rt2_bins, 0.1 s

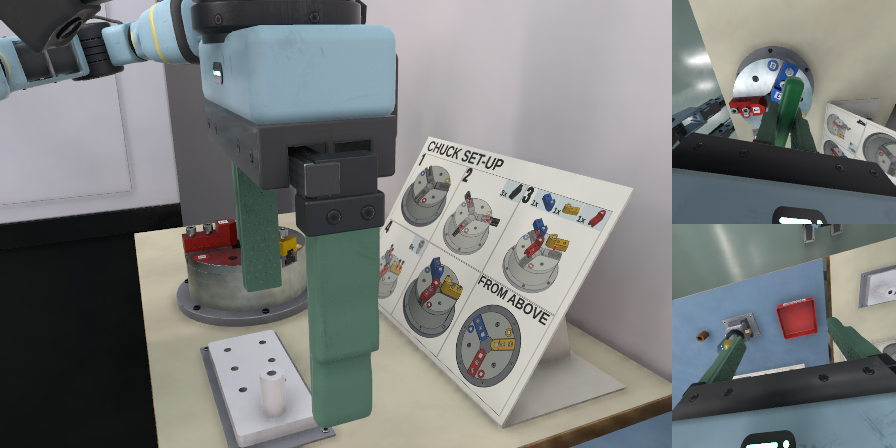R 312 -387 300, 0 0 -100, 0 100 0, 110. L 447 338 258, 1 -1 -100, 96 -28 1, 17. Base. Camera 255 -598 413, 34 89 -31, 93 -36 -2

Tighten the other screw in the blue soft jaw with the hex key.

0 128 128 128 128 128 128 0 128 128 127 127 128 170 255 128 128 128
